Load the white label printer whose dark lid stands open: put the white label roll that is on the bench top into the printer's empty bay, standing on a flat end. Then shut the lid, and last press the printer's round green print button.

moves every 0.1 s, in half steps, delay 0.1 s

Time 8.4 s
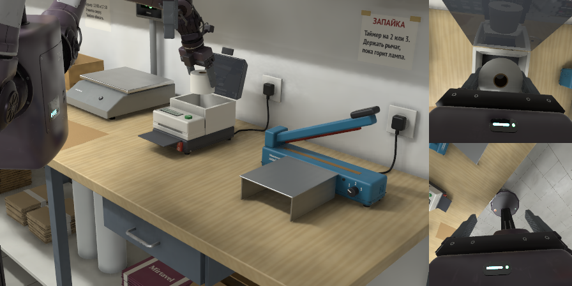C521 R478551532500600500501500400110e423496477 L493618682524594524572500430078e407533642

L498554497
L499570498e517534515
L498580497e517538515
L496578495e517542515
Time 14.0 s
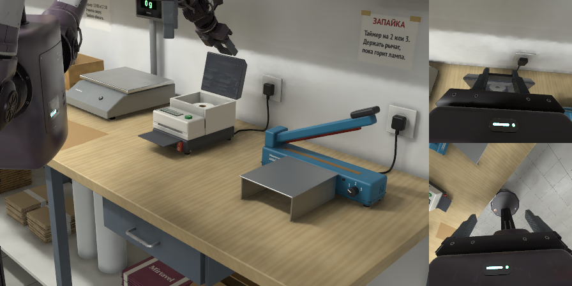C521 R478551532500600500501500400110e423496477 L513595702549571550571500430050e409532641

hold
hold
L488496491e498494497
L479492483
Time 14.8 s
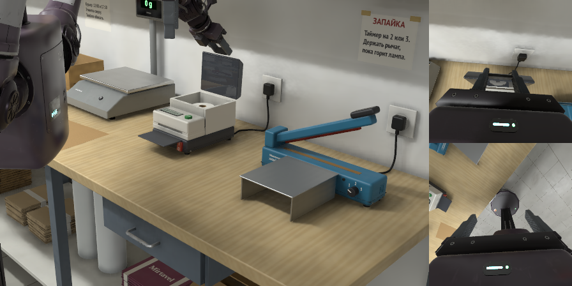C521 R478551533500600500501500400110e423496477 L506593694550570551571500430050e399529640

L440506443e453482486
L440514443e456482483
L443522443e460488485
L444530445e466492486
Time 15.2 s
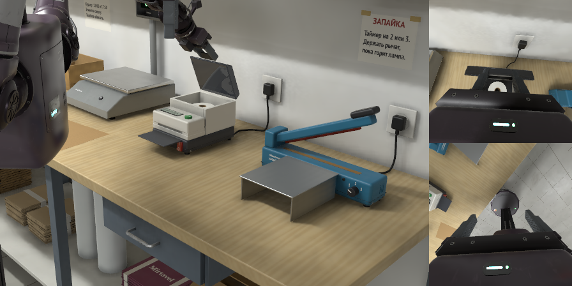C521 R478551533500600500501500400110e423496477 L494597683550570551571500430050e387526636

L446538448
L450544450
L454552455
L458558459
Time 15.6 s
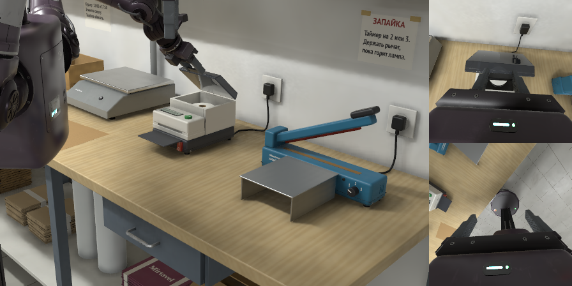C521 R478551533500600500501500400110e423496477 L485608673550570551571500430050e381525634

L464562464
L469564471
L477558477
L481552482e523510513
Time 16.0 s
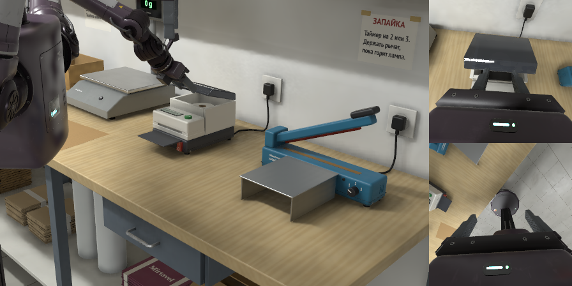C521 R478551533500600500501500400110e423496477 L480621668551569551571500430050e382528636

L484538487
L487526490
L490516490
L491510492
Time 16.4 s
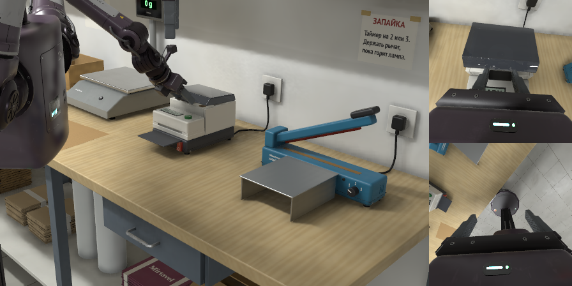C521 R478551533500600500501500400110e423496477 L479627667551569551571500430050e384529637

L491506492
L491506492
L491506492
L491506492
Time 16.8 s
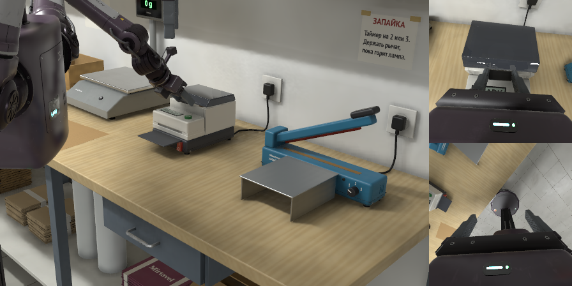C521 R478551533500600500501500400110e423496477 L479628667551569551571500430050e385530638

L491506492
L491506492
L491506492
L491506492
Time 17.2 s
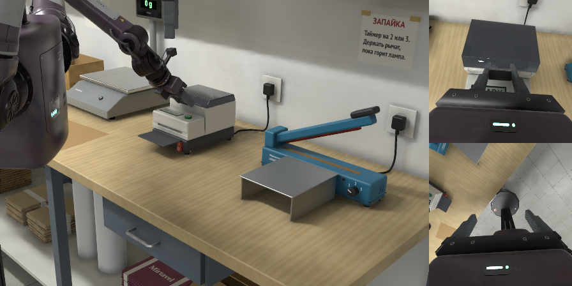C521 R478551533500600500501500400110e423496477 L479629667551569551571500430050e385530638

L491508492
L491510492
hold
L491510492498500504514
